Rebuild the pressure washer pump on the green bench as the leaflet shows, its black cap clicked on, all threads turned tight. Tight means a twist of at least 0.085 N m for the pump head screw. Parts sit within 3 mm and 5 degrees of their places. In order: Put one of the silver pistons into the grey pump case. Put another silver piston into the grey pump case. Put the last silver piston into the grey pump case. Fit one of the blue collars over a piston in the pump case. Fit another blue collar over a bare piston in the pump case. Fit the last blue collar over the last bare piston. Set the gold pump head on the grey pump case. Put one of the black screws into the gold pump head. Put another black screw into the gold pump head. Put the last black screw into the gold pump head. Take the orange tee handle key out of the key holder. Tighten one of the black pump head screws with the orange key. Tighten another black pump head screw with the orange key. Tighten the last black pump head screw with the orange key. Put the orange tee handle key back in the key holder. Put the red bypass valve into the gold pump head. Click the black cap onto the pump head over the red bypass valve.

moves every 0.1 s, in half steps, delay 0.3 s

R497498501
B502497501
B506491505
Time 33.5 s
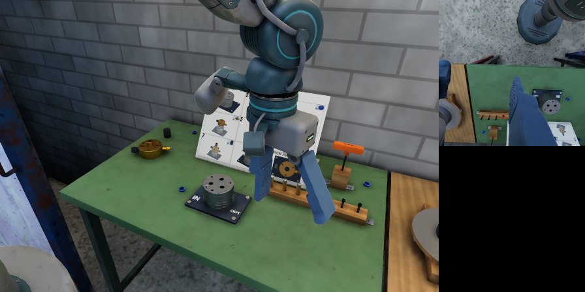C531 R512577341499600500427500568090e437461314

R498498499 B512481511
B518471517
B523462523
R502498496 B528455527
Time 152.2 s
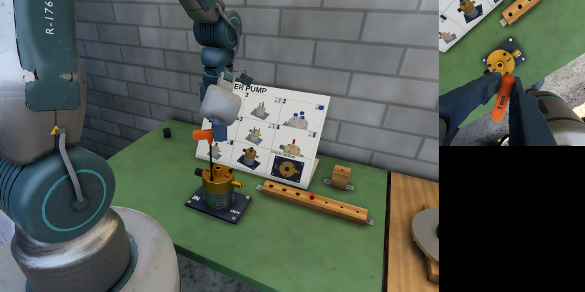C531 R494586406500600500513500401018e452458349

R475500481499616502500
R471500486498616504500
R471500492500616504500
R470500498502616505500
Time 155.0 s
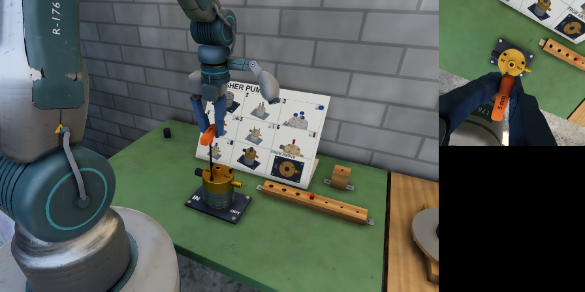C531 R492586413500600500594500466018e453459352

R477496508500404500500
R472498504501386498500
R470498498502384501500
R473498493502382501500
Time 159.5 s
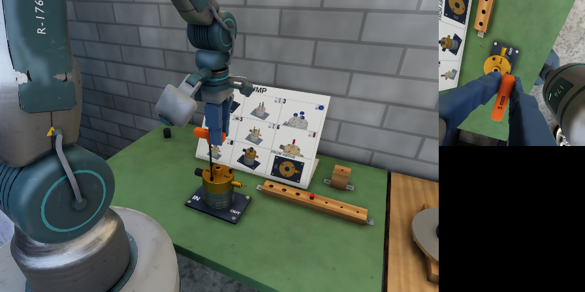C531 R491586402501600501448501414018e450457346

R471500503500616504500
R472500510503616503500
R474500515503616503500
R479500519503616503500
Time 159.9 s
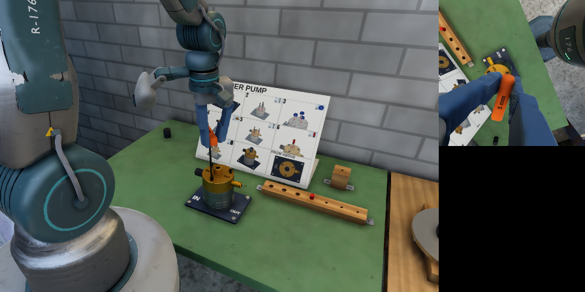C531 R486586401501600499402501479018e447456344

R484500524505618504500
R489500526506618502500
R493500527506618502500
R501500529504616502500
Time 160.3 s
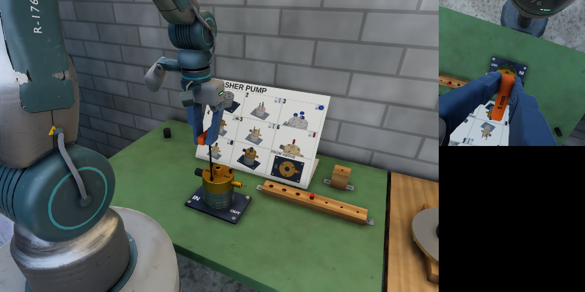C531 R482587404501600498418502557018e447457345

R506500526504616500500
R511500524504616500500
R517500522505618498500
R521500517503618499500
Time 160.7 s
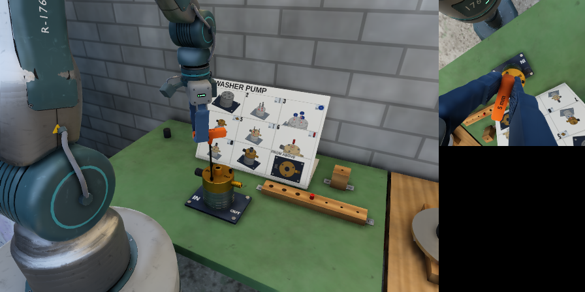C531 R481587409500600498486502599018e448457348

R525500513503618499500
R527500507503616497500
R528500501502616496500
R528500495501618498500
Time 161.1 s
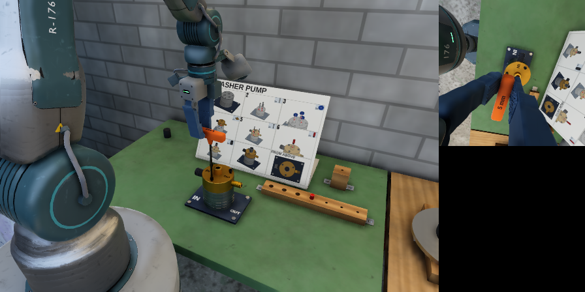C531 R485587414499600499562502578018e450458352

R528500490499614497500
R520500489499596497500
R513498490499572497500
R505492493499538497500
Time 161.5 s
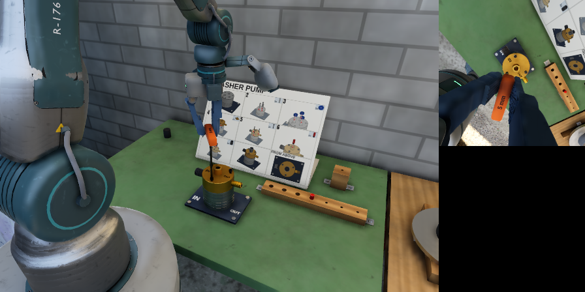C531 R490587414499600500600501508018e452459353

R502484496499510497500
R496482500498486499500
R492486503500466500500
R484494506500432500500
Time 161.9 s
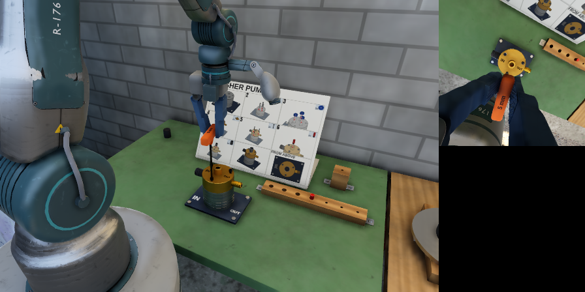C531 R492586413499600500594500466018e453459352

R477496508500402500500
R472498504500386500500
R470498498502384501500
R471498492502382501500
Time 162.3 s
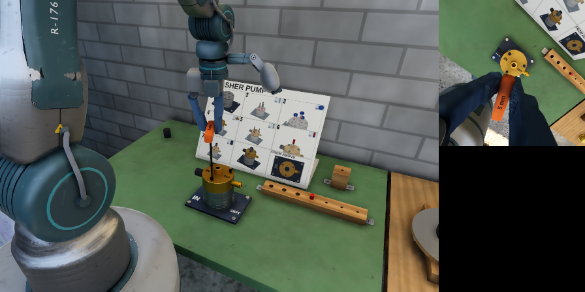C531 R490584414500600499600500499018e452459352

R472498488502382501500
R476498484500382500500
R481498479500382500500
R485498474500382500500
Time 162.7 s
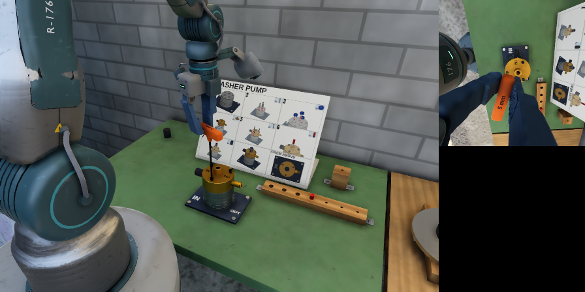C531 R485584413500600500569500572018e449458350

R490498472500382500500
R495498470500384500500
R501498472500384500500
R507498473498382499500
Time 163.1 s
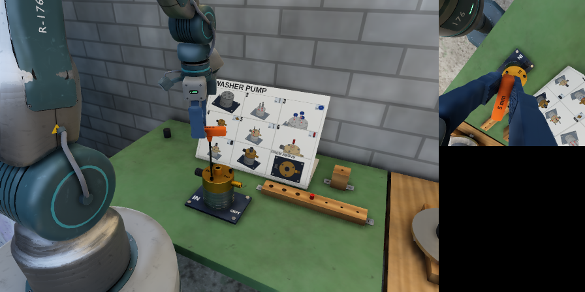C531 R481584409500600500494500600018e447457347

R513498475498382499500
R516498476498382499500
R521498481498382499500
R524498484498382499500
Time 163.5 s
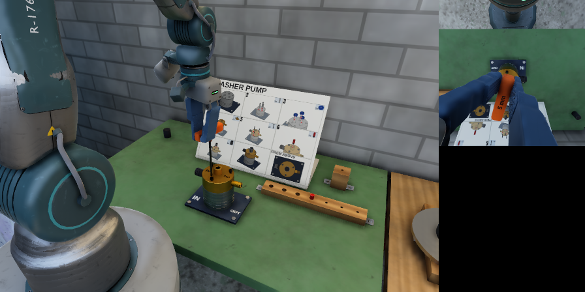C531 R482585404500600501423500564018e445456343

R525498491498382499500
R528498496498382499500
R527498503498380499500
R525498508500380500500
